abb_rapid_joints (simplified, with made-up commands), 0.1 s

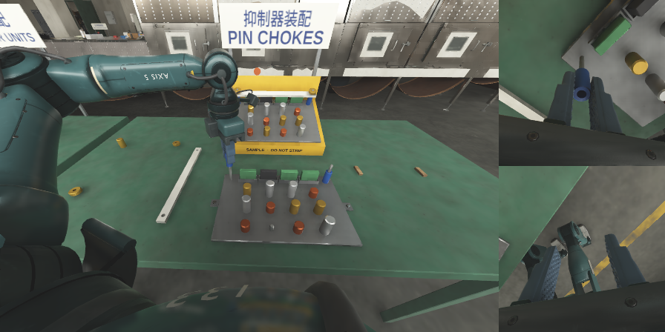R joints 138 70 -105 113 -63 112 63, 341 -331 1053, 0 0 -100, -30 -96 0, 50. L joints 116 52 -103 110 -73 91 17, 420 225 947, 1 0 -100, -63 -78 -1, 17. Torso joints 280. Base. Head 23 40. Camera 108 33 1218, 71 30 -64, 39 -92 0
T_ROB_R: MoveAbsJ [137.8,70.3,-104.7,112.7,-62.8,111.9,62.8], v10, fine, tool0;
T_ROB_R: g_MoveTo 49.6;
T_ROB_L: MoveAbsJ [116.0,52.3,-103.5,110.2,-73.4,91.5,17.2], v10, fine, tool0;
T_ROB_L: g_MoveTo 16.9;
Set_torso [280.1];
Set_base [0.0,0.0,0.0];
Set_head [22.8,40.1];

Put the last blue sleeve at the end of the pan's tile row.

T_ROB_L: MoveAbsJ [115.5,52.4,-103.7,110.5,-73.9,91.0,17.3], v30, fine, tool0;
T_ROB_L: g_MoveTo 0.1;
Set_base [0.1,-0.1,0.0];
